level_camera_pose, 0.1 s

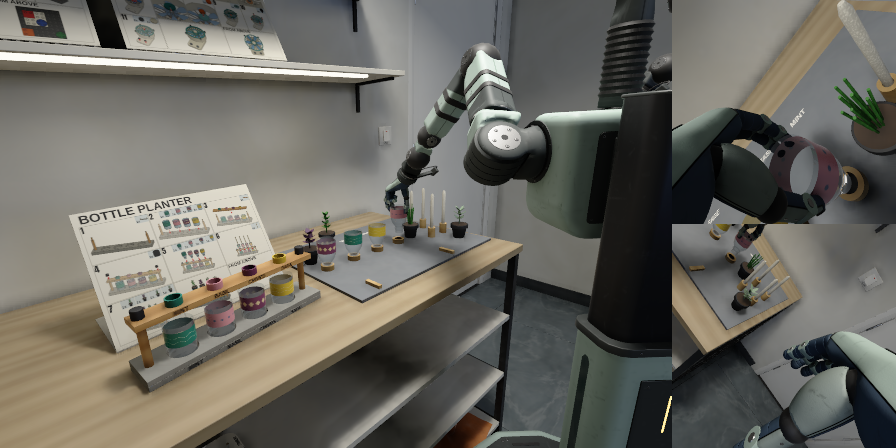R 769 85 1015, 0 100 1, -75 -1 66, 81, tips 13 -10 103, 18 89 104, 3 90 105, -11 90 102. L 195 288 1142, 2 100 0, 62 -2 -78, 49, tips 13 -7 105, 20 -69 105, 5 -69 105, -8 -31 53. Base. Camera 1218, -2 28 96, 100 5 0
R692521504500600501425499566081t500500500i500500500m500500500r500500500 L549572535502600500562498422049t500500500i500500500m500500500r500500500 B500500500

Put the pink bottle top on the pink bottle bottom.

L548569535504600500574497432034t501485499i499508499m500508499
